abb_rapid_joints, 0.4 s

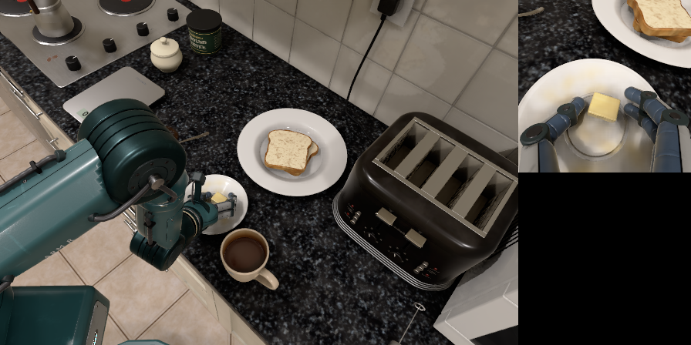R joints -99 62 71 122 158 66 -109, 292 434 24, 37 72 -59, 93 -33 18, 40, tips 0 -28 122, 10 27 123, -10 27 123. Torso joints 834. Camera 340 48 697, 5 56 -83, 100 -3 5
MoveAbsJ [-99.2,62.0,71.0,122.1,157.7,66.0,-109.0], vmax, fine, tool0;
g_MoveTo 39.7;
Set_thumb [0.0,-27.5,122.3];
Set_index [9.7,26.5,123.1];
Set_middle [-9.7,26.5,123.1];
Set_torso [834.5];

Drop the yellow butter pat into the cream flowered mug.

MoveAbsJ [-99.1,62.0,71.2,122.0,157.6,66.1,-109.2], vmax, fine, tool0;
g_MoveTo 25.5;
Set_thumb [0.0,-19.8,122.3];
Set_index [9.7,19.0,123.1];
Set_middle [-9.7,19.0,123.1];
